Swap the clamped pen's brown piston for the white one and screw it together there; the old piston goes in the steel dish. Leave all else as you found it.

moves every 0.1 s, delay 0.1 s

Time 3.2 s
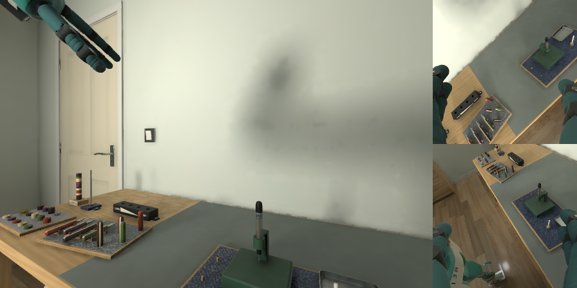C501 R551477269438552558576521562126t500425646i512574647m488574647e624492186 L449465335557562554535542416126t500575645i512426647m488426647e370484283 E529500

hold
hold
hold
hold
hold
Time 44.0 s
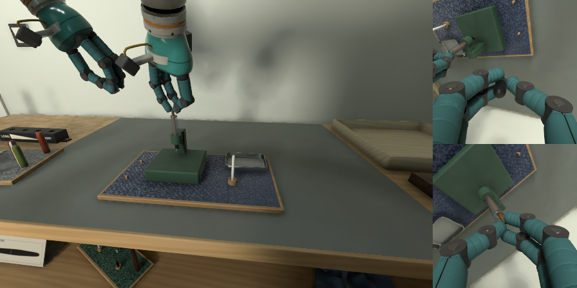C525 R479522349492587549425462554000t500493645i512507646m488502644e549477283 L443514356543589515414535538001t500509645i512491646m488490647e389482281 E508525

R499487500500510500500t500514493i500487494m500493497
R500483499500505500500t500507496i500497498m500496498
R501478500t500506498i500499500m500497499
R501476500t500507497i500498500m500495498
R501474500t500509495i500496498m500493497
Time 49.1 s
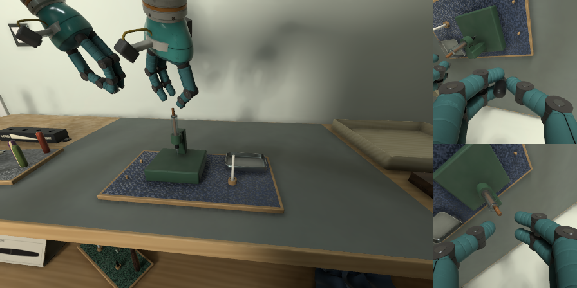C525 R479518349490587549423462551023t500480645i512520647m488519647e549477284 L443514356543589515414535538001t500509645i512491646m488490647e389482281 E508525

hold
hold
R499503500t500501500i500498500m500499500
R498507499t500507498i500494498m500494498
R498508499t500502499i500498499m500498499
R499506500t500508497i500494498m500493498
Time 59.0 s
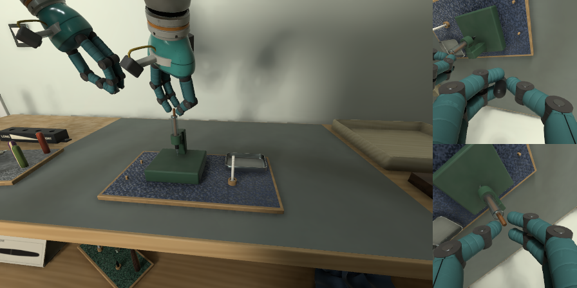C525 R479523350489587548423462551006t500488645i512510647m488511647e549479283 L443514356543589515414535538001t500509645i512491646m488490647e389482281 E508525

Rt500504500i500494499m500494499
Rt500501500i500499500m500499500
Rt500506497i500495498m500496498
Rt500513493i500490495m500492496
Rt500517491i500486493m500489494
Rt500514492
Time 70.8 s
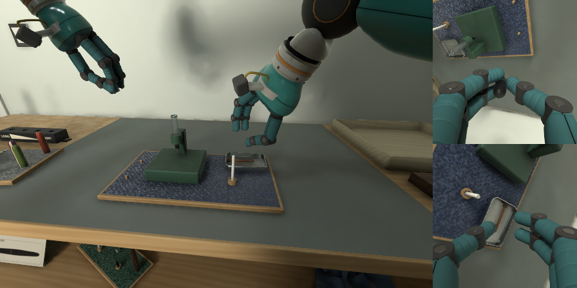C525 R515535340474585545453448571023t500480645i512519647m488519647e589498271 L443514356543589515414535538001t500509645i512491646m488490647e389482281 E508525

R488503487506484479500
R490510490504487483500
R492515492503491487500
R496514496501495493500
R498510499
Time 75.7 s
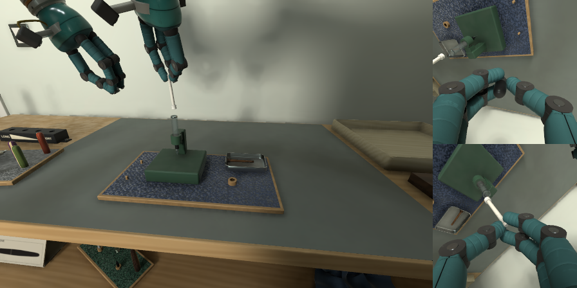C525 R479507348500586551436461566000t500493645i512506647m488501644e543472283 L443514356543589515414535538001t500509645i512491646m488490647e389482281 E508525

R500506501503500503500
R500507501
R500506501
R500505500
R500505500
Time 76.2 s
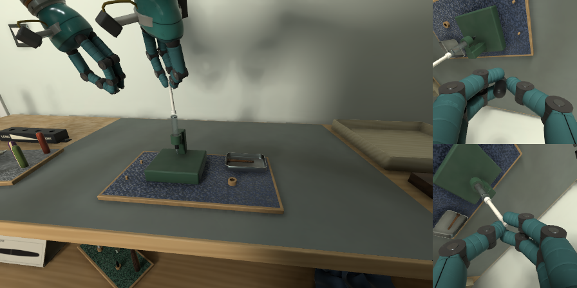C525 R479510348497585553437458565000t500493645i512506647m488501644e545475283 L443514356543589515414535538001t500509645i512491646m488490647e389482281 E508525

hold
R500502500
hold
Rt500511495i500484492
hold
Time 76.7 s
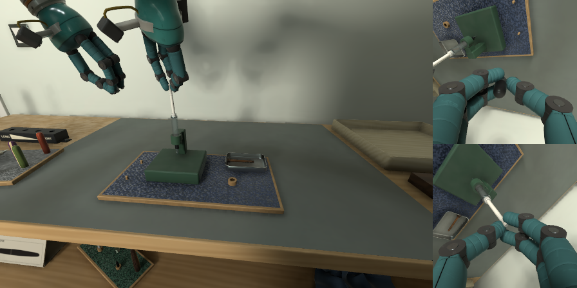C525 R479511349497585553437458565000t500493645i512506647m488501644e545476283 L443514356543589515414535538001t500509645i512491646m488490647e389482281 E508525

hold
R500502500
R500504500
R500507500
R500509500
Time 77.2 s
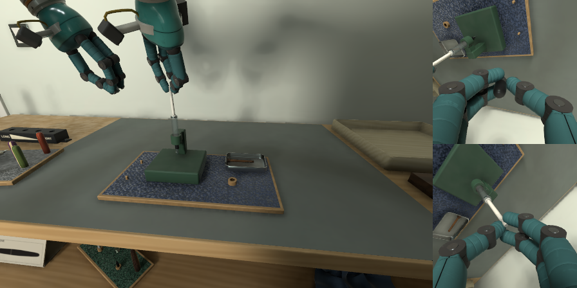C525 R479512349497585553437458565000t500493645i512506647m488500644e545476283 L443514356543589515414535538001t500509645i512491646m488490647e389482281 E508525

R501511500
R501512500
R500512500
R500512500e502504500
R500512500e503504500
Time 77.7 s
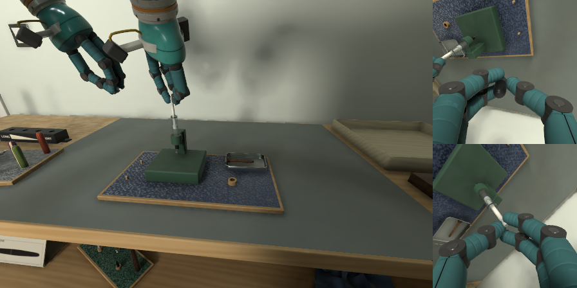C525 R479518348497585553436458564000t500493645i512506647m488500644e546479283 L443514356543589515414535538001t500509645i512491646m488490647e389482281 E508525

R500511500e502505500
R500508500e501504499
R500505500
hold
hold
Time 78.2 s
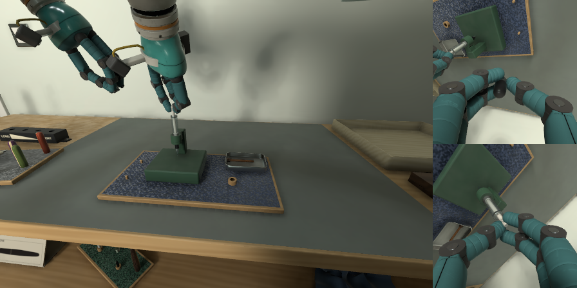C525 R479522349497585553436458565000t500493645i512506647m488500644e546481283 L443513356543589516414535538001t500509645i512491646m488490647e389482281 E508525

hold
hold
Rt500506498i500492496m500498499
Rt500501500i500499500m500499500
R501500500t500499500i500501500m500502500
Rt500498500i500503500m500503500
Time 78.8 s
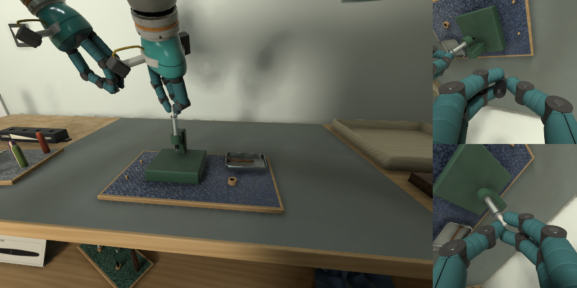C525 R479522349497585553436458565000t500491646i512507647m488501644e546481283 L443514356543589515414535538001t500509645i512491646m488490647e389482281 E508525

Rt500496499i500503499m500504500
Rt500493500i500508499m500509501
Rt500491500m500510502
Rt500496500i500505500
Rt500499500m500505501
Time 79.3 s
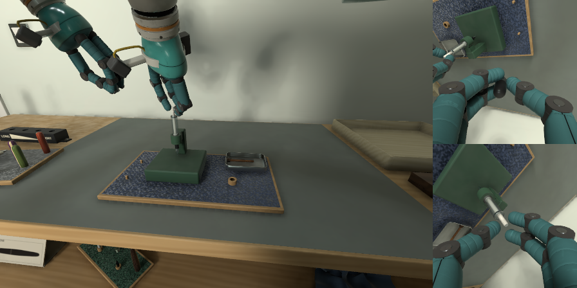C525 R479523349497585553436458565012t500483645i512514646m488510645e546481283 L443514356543589515414535538001t500509645i512491646m488490647e389482281 E508525

Rm500503501
hold
hold
R500498500m500501500
R500496500
R500491500
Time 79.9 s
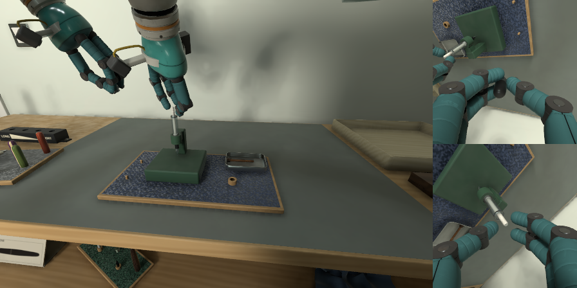C525 R479522349497585553436458565015t500484645i512515647m488514646e546481283 L443514356543589515414535538001t500509645i512491646m488490647e389482281 E508525

R500487500
R499485501501503503500
R499487502501510509500
R499492503500516515500
R498497504499520519500
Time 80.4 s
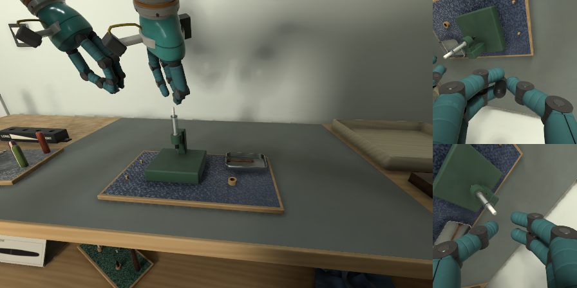C525 R479515349495584554447452570015t500484645i512515647m488515646e547479283 L443514356543589515414535538001t500509645i512491646m488490647e389482281 E508525

R498502504500520519500
R498505503500516515500
R499508502499510510500
R499508501
R499508501500501501500
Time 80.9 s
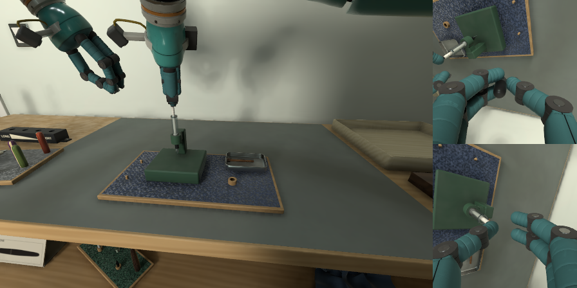C525 R478518351488582555482443580014t500484645i512515647m488515646e548485282 L443514356543589515414535538001t500509645i512491646m488490647e389482281 E508525

R500509500t500499501
R500509500
R500508500t500495502
Rt500493503
R501506500t500490504
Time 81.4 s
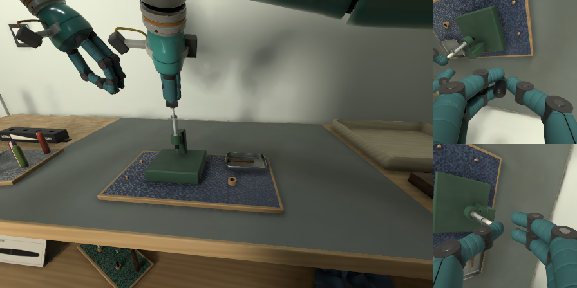C525 R477520351487582556483443580008t500491643i512515647m488515646e548487282 L443514356543589515414535538001t500509645i512491646m488490647e389482281 E508525

Rt500489504
Rt500487505
Rt500487505
R500504501t500486505
R500504501t500485505
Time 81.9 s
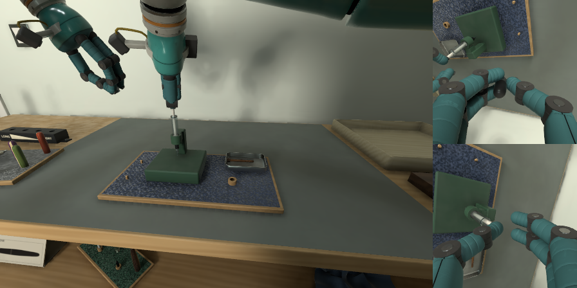C525 R478520351487582556483443580009t500489644i512515647m488515646e548487282 L443514356543589515414535538001t500509645i512491646m488490647e389482281 E508525

R500502501t500484505
R500500502t500484505
R500495502t500485504
R500490501
R507486498
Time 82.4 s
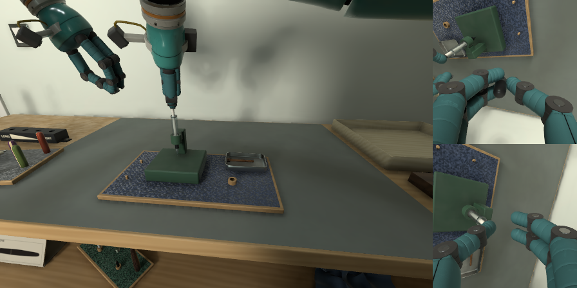C525 R477517351487582555483443580020t500478647i512515647m488515646e548486282 L443514356543589515414535538001t500509645i512491646m488490647e389482281 E508525

R518484494t500497500e520493502
R530487490t500508498 L502500500499499501500
R539493486t500511497 L506500499498497502500
R545498484500500500500 L511501499496494503500
R547498483 L517499498493490505500
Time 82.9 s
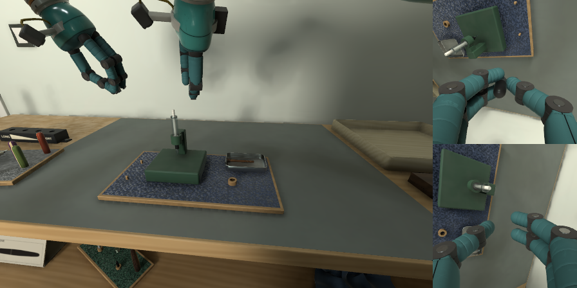C525 R494511345487582556483443580017t500482646i512515647m488515646e565487282 L445514356540590515412534532001t500509645i512491646m488490647e391481282 E508525

R545499483 L522499497492487506500
R542499485500500499500t500501500 L524499497492486507500
R534499488e533502490 L524499497491485508500
R523499492 L524499497492485508500
R513501495 L524499497493485508500
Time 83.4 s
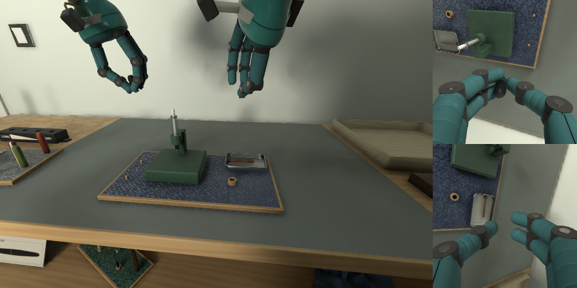C525 R514510338488582556482443580015t500483646i512515647m488515646e584489277 L457513354524597509403524504001t500509645i512491646m488490647e402478290 E508525

R505500498 L524499497493484508500
R501500500 L525499497494484509500
L525500497495484509500
L524501497495485509500
L522503497496486508500
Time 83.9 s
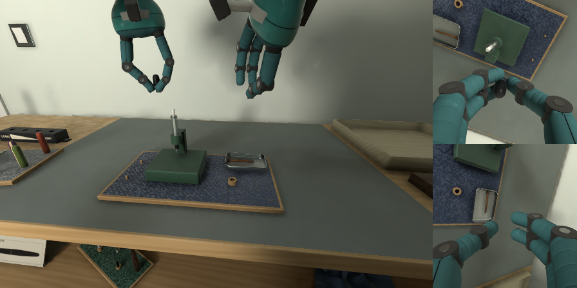C525 R515511338488582556482443580015t500483646i512515647m488515646e585490276 L470513352507600502404507473001t500509645i512491646m488490647e418474297 E508525

L517505498497489506500
L509507499499494504500
L503506500499497502500
L501503500500499500500
hold
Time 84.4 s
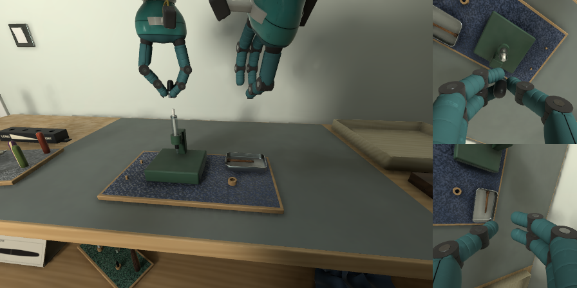C525 R515511338488582556482443580015t500483646i512515647m488515646e585490276 L475515352500600500407499462001t500509645i512491646m488490647e425473298 E508525

hold
L501501498
L501503496
L502505493
L503507491
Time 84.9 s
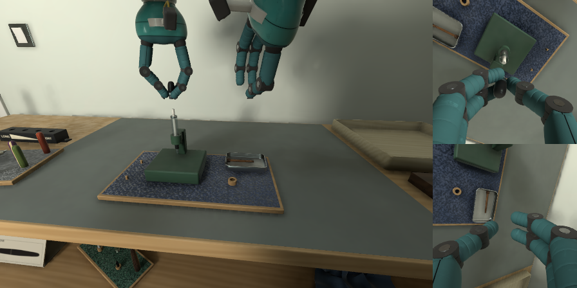C525 R515511338488582556482443580015t500483646i512515647m488515646e585490276 L475516350500600500407500462001t500509645i512491646m488490647e424475298 E508525

L504508491
L503508493
L502507496499500500500
L500507498
L500505500
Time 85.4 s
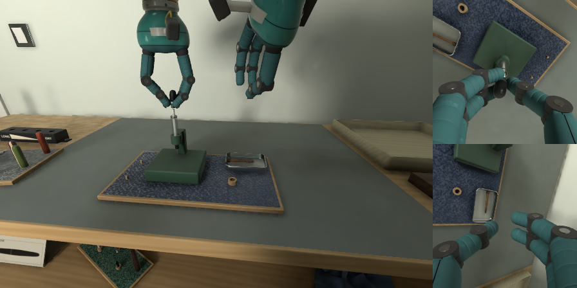C525 R515511338488582556482443580015t500483646i512515647m488515646e585490276 L477520347500600500407500462001t500509645i512491646m488490647e423477298 E508525

L500503500
hold
hold
hold
L500501501
L500503501
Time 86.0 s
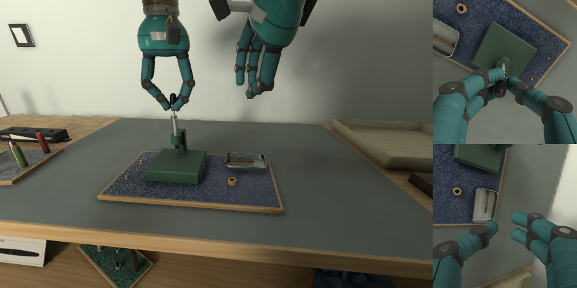C525 R515511338488582556482443580015t500483646i512515647m488515646e585490276 L477521347500600499407500462001t500509645i512491646m488490647e423478297 E508525

L500505500
L500506500
L500505500
L500504500
L500503500
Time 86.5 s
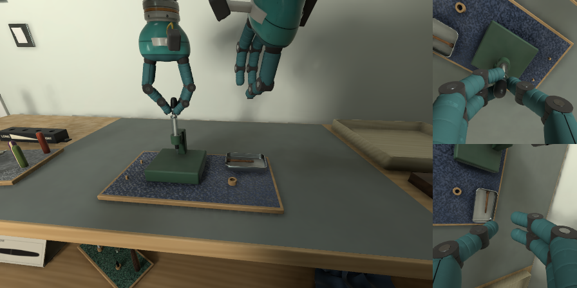C525 R515511338488582556482443580015t500483646i512515647m488515646e585490276 L477523347500600499407500462001t500509645i512491646m488490647e423479297 E508525

L500503500500502500500
R500500500 L500503501500512500500
L500502501500525500500t500494497m500504498
L500502502500541500500t500493497i500505498m500504498
L500502502500553500500t500492497i500506498m500505498
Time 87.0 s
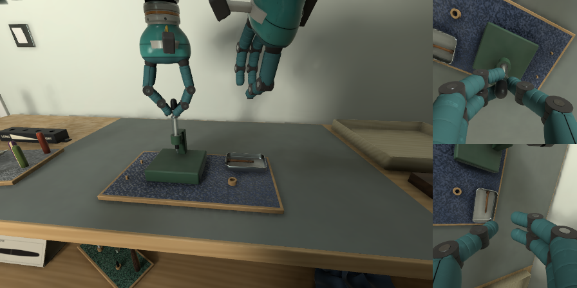C525 R515511338488582556482443580015t500483646i512515647m488515646e585490276 L477524347500600500402500480001t500510645i512492646m488491646e423479297 E508525

L500502501500559501500
L500502501500560501500
L501502502500561500500
L501502502500561500500
L501502501500560500500
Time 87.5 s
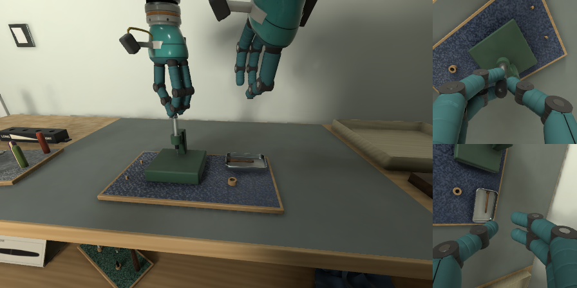C525 R515511338488582556482443580015t500483646i512515647m488515646e585490276 L477524348500600500433500574001t500509645i512492646m488491646e423476298 E508525

L501502500500560500500
L502502500500560500500
L502500500501560500500
L501500499501560500500
L501500499500560501500
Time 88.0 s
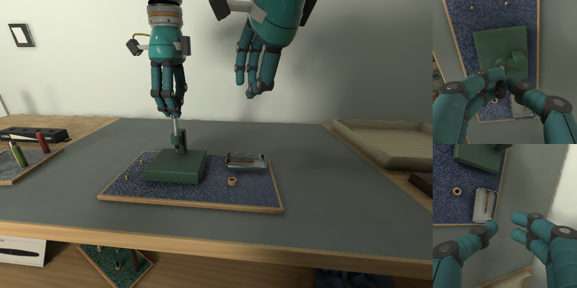C525 R515511338488582556482443580015t500483646i512515647m488515646e585490276 L478525348500600500537500593001t500509645i512492646m488490646e423474298 E508525

L501500499500560501500
L501500499500559500500
L500500499500559500500
L500500499500560500500
L500500498500560500500
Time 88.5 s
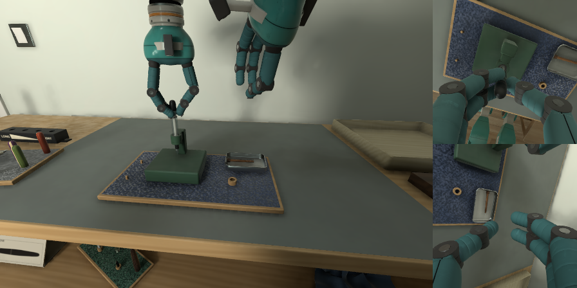C525 R515510338488582556482443580015t500483646i512515647m488515646e585490276 L478525347500600500600500498001t500509645i512492646m488490646e422472298 E508525

L499500498500560500500
L499500499500560500500
L499499499500559500500
L499499500500559500500
L499499500500560500500
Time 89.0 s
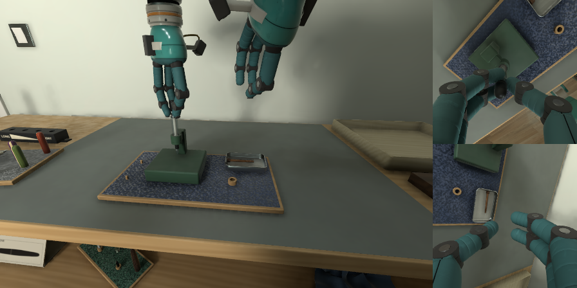C525 R515511338488582556482443580015t500483646i512515647m488515646e585490276 L478525346500600500544500410001t500509645i512492646m488490646e421471298 E508525

L498498501500560500500
L498498501500558500500
L499498501500549500500
L500497501500536500500
L500497500500520500500
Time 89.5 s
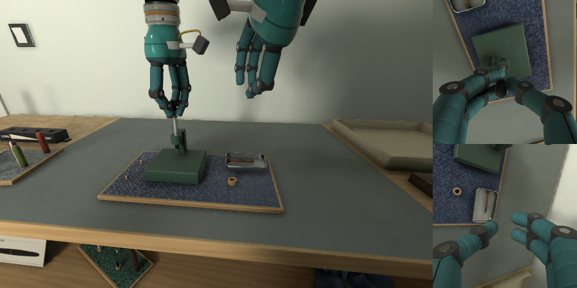C525 R515510338488582556482443580015t500483646i512515647m488515646e585490276 L477524347500600500454500411001t500509645i512492646m488490646e421470298 E508525

hold
hold
hold
L501499500t500493497i500505498
L501501500500499500500t500499498i500500499m500500499
L500501500500497500500t500506500i500494500m500495500
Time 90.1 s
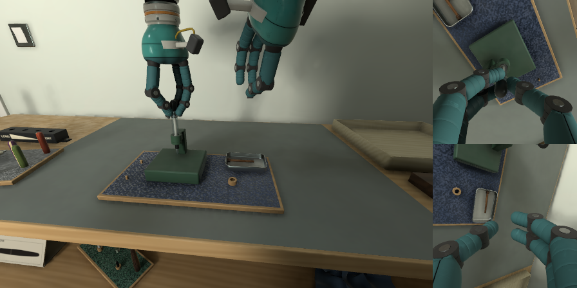C525 R515510338488582556482443580015t500483646i512515647m488515646e585489276 L477524347500600500439500421001t500510646i512492646m488490646e421470297 E508525

L500500500500493500500t500508500i500491500m500493500
L500500500500482500500t500508500i500491500m500493500
L500501499500469500500t500504500e500505500
L501501499500455500500i500498500m500498500
L502501499500446500500
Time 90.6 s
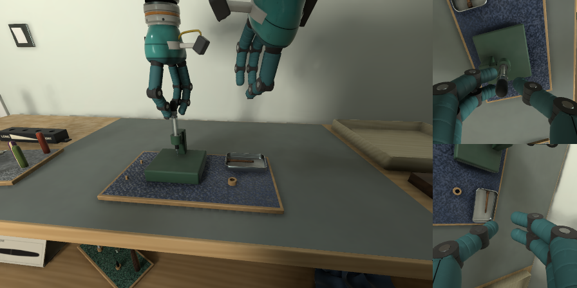C525 R515511338488582556482443580015t500483646i512515647m488515646e585490276 L477524347500600500480500402018t500518645i512482646m488483646e421471298 E508525

L502501500500441500500
L501500500500440500500
L501500501500440499500i500501500
L501500501500440499500
L501500501500440500500
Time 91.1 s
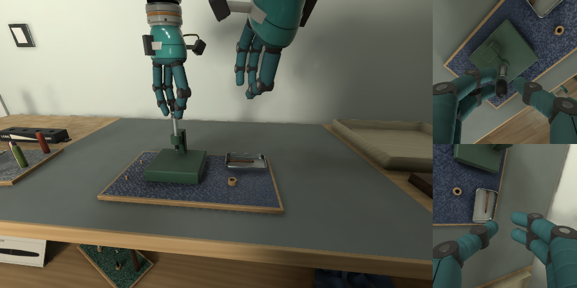C525 R515511338488582556482443580015t500483646i512515647m488515646e585490276 L478525347500600500571500429018t500518645i512483646m488483646e421472298 E508525

L501500502500440500500
L501500502500440500500
L500500501500440500500
L499499501500440500500
L499500502500440499500
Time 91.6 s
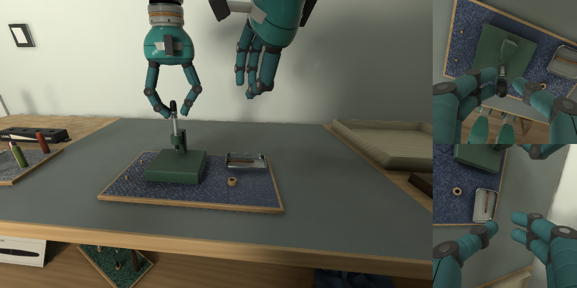C525 R515511338488582556482443580015t500483646i512515647m488515646e585490276 L478525348500600500595500532018t500518645i512483646m488483646e423473298 E508525

L499500502500440499500
L499500501500440500500e501506500
L499499501500440500500
L498500500500440500500
L498499500500440500500
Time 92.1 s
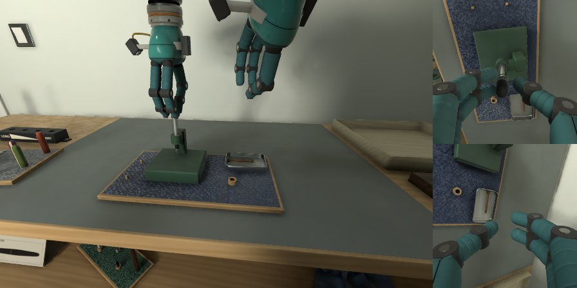C525 R515511338488582556482443580015t500483646i512515647m488515646e585490276 L478524348500600500514500599018t500518645i512483646m488483646e423475298 E508525

L498501499500440500500
L499501499500440500500
L499500499500440499500
L499499499500440499500
L499500499500442500500
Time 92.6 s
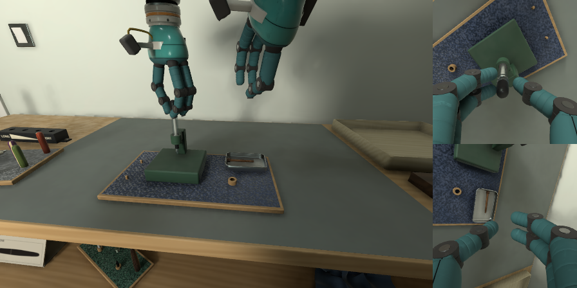C525 R515510338488582556482443580015t500483646i512515647m488515646e585490276 L477524348500600500412500547018t500518645i512483646m488483646e422477298 E508525

L500500499500451500500
L500500499500463500500
L500500499500480500500
hold
L500500500500499500500
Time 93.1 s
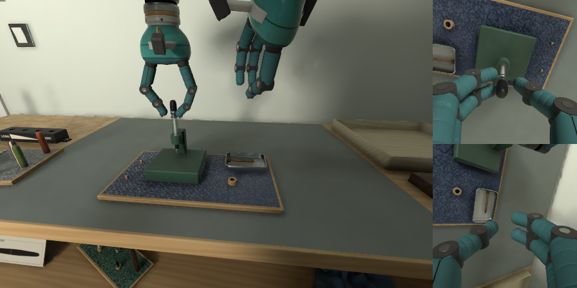C525 R515510338488582556482443580015t500483646i512515647m488515646e585490276 L477524347500600500400500493018t500518645i512483646m488483646e422478297 E508525

hold
hold
L500500500500502500500t500496500i500503500m500503500
L500500500500504500500t500495500i500504500m500504500
L500500500500506500500i500504500
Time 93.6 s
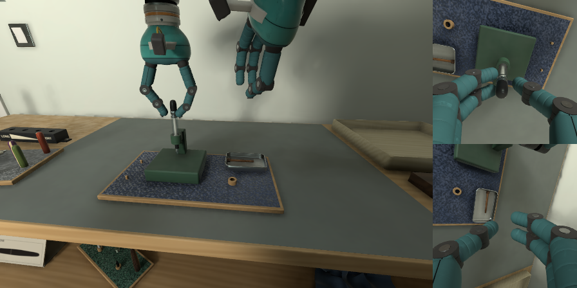C525 R515510338488582556482443580015t500483646i512515647m488515646e585490276 L477525347500600500400500494015t500517645i512484646m488484646e422478297 E508525

L500499500500507500500t500495500i500504500m500504500
L500499500500511500500t500495500i500504500m500504500
L500500501500517500500t500495500i500504500m500504500
L500501501500527500500t500501500i500504500m500501500
L501500501500536500500t500498499i500501500
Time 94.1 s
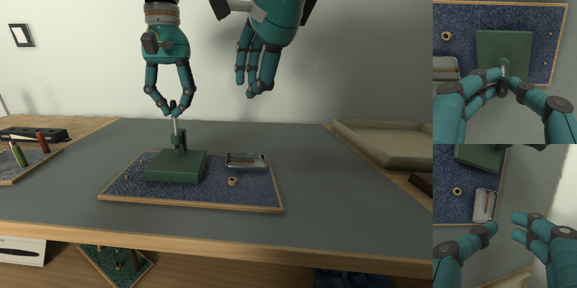C525 R515510338488582556482443580015t500483646i512515647m488515646e585490276 L477524348500600500402500518005t500511646i512489647m488488647e422477297 E508525

L501500501500546500500t500495498i500502499m500503499
L501501501500554500500t500491496i500504498m500505498
L501500501500557500500
L502500501500557501500t500491496i500505498m500505498
L502500501500558501500t500492497
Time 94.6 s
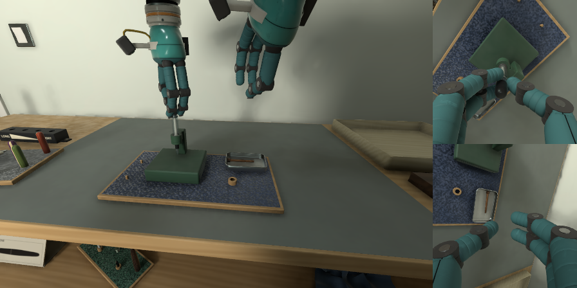C525 R515511338488582556482443580015t500483646i512515647m488515646e586490276 L477524348500600500454500589003t500510645i512490646m488489646e422475298 E508525

L502500500500558500500m500506498
L502500499500558500500
L501500499500558500500
L501500499500558500500
L501500499500557500500
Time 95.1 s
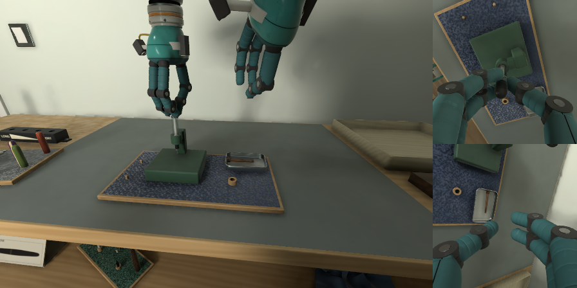C525 R515510338488582556482443580015t500483646i512515647m488515646e585490276 L478525348500600500565500576002t500510645i512490646m488490646e423473298 E508525

L501500499500557500500
L500500499500558500500
L500500498501558500500e498502499
L500500498501558500500
L499500499500558500500
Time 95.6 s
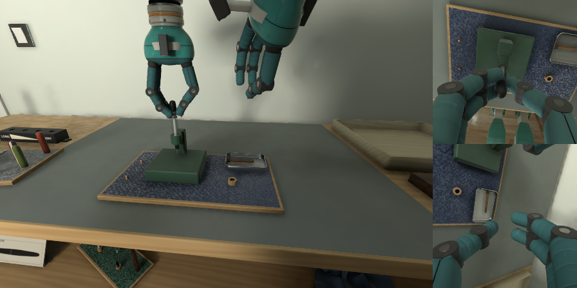C525 R515510338488582556482443580015t500483646i512515647m488515646e585490276 L478525347500600500600500491002t500509645i512490646m488490646e422473298 E508525

L499500499500557500500
L499500499500557500500
L499500499500558500500
L499500500500558500500
L499500500500558500500
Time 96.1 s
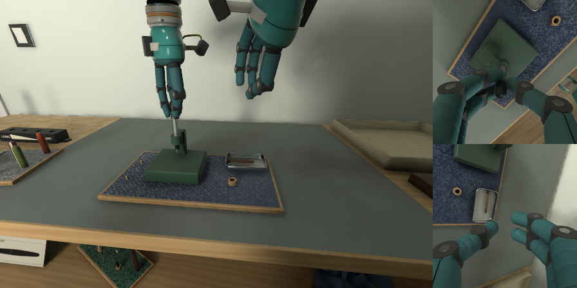C525 R515511338488582556482443580015t500483646i512515647m488515646e585490276 L478525347500600500540500408002t500509645i512490646m488490646e421472298 E508525

L498500501500558500500
L498500501500556500500
L499500501501547500500
L500500501501535500500
L500500501500520500500
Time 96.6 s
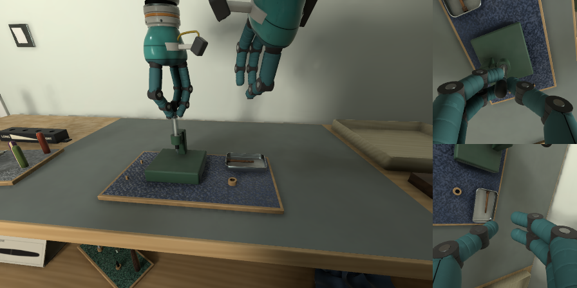C525 R515511338488582556482443580015t500483646i512515647m488515646e585490276 L477525347500600500443500418002t500509645i512491646m488490646e420471297 E508525

hold
hold
hold
Lt500494497i500504498m500504498
L500500500500498500500t500500498i500499499m500499499
L500500500500496500500t500506500i500494500m500495500
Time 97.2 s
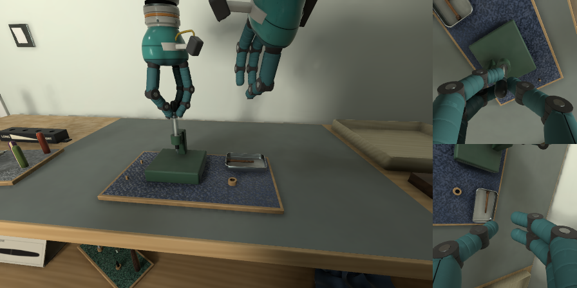C525 R515511338488582556482443580015t500483646i512515647m488515646e585490276 L477525347500600500439500421003t500510645i512490646m488489646e421471297 E508525

L500500500500493500500t500508501i500493501m500494501
L500500500500482500500t500508501i500493501m500494501
L501500499500469500500t500504501i500496501
L501500499500456500500t500501500i500499500m500498500
L501500500500446500500
